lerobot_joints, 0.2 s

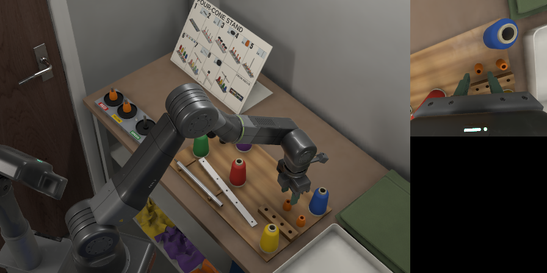R joints 48 49 70 0 61 0, 401 -479 79, 0 -1 -100, -75 -67 0, 41. Torso joints 418. Base. Camera -595 -490 1469, 63 18 -76, 28 -96 1
{"j1.pos": 48.1, "j2.pos": 48.6, "j3.pos": 70.0, "j4.pos": -0.3, "j5.pos": 61.0, "j6.pos": 0.4, "grip.pos": 37, "t1.pos": 417.6, "forward.pos": 0.0, "left.pos": 0.0, "turn_left.pos": 0.0}

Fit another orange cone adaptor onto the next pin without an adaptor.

{"j1.pos": 48.1, "j2.pos": 49.6, "j3.pos": 70.5, "j4.pos": -0.3, "j5.pos": 59.6, "j6.pos": 0.3, "grip.pos": 37, "t1.pos": 417.6, "forward.pos": -0.2, "left.pos": 0.1, "turn_left.pos": 0.0}
